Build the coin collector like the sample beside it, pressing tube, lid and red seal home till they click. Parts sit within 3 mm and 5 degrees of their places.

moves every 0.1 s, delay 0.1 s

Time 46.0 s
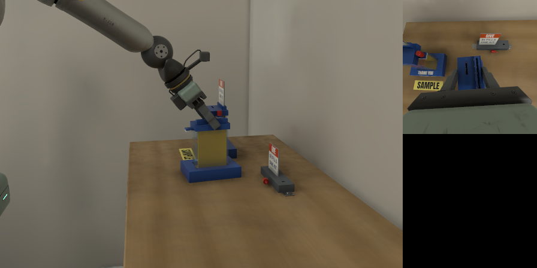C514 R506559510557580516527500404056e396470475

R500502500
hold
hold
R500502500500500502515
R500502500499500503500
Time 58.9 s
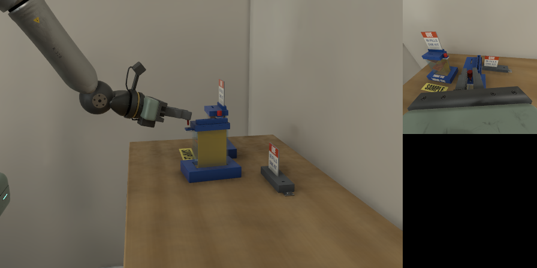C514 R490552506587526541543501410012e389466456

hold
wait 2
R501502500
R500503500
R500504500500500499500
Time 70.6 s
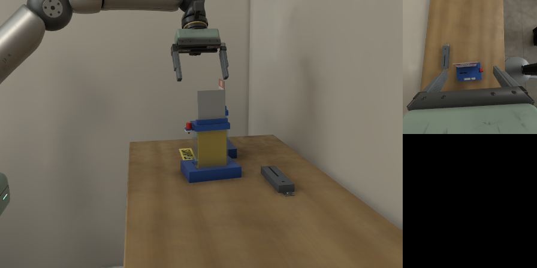C514 R497527511514586451404500473110e409485498

R484485502
R491492501
hold
hold
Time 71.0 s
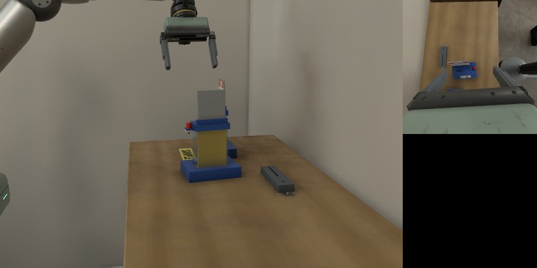C514 R492522512514586451404500473110e406481497

hold
hold
hold
hold
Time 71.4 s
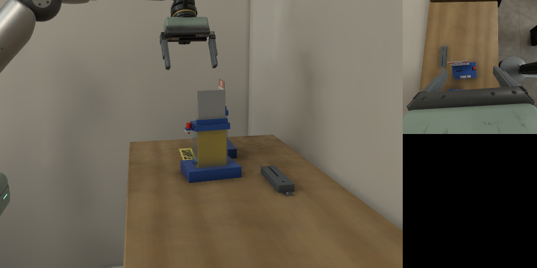C514 R492522512514586451404500473110e406481497

hold
hold
hold
hold
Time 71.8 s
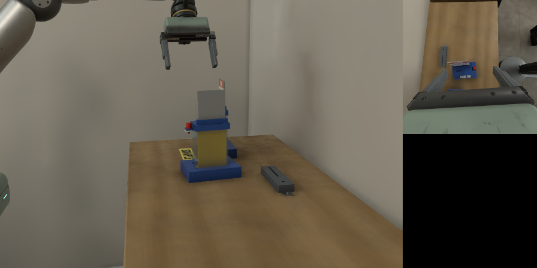C514 R492522512514586451404500473110e406481497

hold
hold
hold
hold
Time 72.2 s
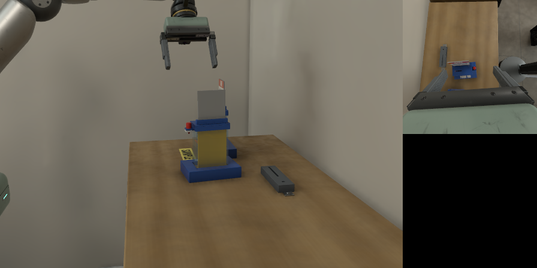C514 R492522512514586451404500473110e406481497

done
